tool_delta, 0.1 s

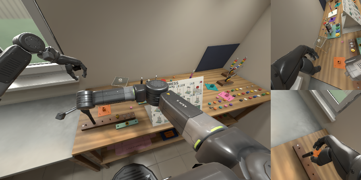R -287 483 312, 0 100 0, -70 1 71, 29, tips 15 25 125, 24 68 125, 6 68 125, -10 41 66, -21 40 59. L -321 301 442, 0 100 0, -64 0 -77, 27, tips 15 -26 125, 24 -68 125, 6 -68 125, -10 -40 66, -21 -39 59. Base. Head -15 42. Camera 633, 0 68 74, 100 0 0

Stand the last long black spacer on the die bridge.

R499500500500500500501t500500500i500500500m500500500r500500500l500500500 L500500500500500500499t500500500i500500500m500500500r500500500l500500499 B500500500
